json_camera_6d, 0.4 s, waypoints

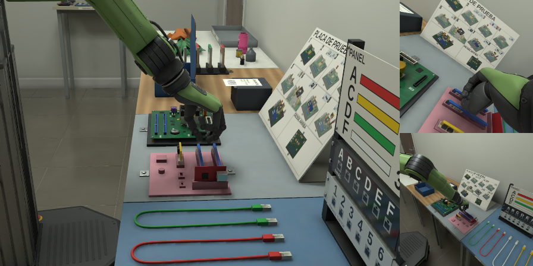R 8 8 1016, -1 91 41, 100 -3 9, 4, tips 16 39 122, 23 58 124, 6 58 123, -10 40 65. Base. Camera 1273, 2 -92 -39
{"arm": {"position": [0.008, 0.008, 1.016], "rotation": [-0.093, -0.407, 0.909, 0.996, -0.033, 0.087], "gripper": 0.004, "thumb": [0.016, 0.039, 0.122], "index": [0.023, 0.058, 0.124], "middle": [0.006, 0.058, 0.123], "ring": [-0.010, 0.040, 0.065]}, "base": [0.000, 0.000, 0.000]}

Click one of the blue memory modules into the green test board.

{"arm": {"position": [0.000, 0.028, 0.991], "rotation": [-0.093, -0.398, 0.913, 0.996, -0.031, 0.087], "gripper": 0.017, "thumb": [0.015, 0.031, 0.125], "index": [0.023, 0.064, 0.126], "middle": [0.006, 0.063, 0.126], "ring": [-0.010, 0.040, 0.066]}, "base": [0.000, 0.000, 0.001]}
